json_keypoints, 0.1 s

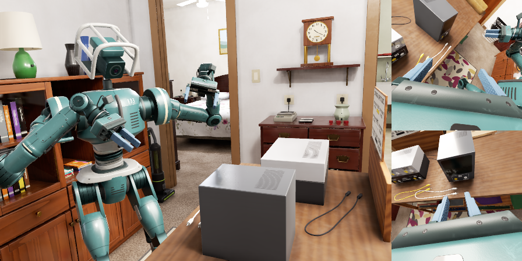R 457 -82 276, 59 51 -63, 62 -78 -4, 37. L 301 288 360, 53 -59 -61, -56 -78 27, 110. Base. Camera 1324 -418 494, -82 54 -20, 56 83 -6
{"right": {"points": [385.8, -142.7, 351.9, 438.7, -59.8, 277.5, 474.5, -104.5, 275.2]}, "left": {"points": [237.0, 358.9, 432.9, 264.9, 237.2, 377.9, 337.3, 339.1, 342.5]}, "base": [0.0, 0.0, 0.000]}

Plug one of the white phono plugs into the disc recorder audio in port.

{"right": {"points": [406.1, -97.9, 333.8, 472.1, -27.5, 257.7, 497.8, -73.6, 255.7]}, "left": {"points": [237.0, 359.2, 432.8, 264.7, 237.3, 377.9, 337.2, 339.2, 342.4]}}
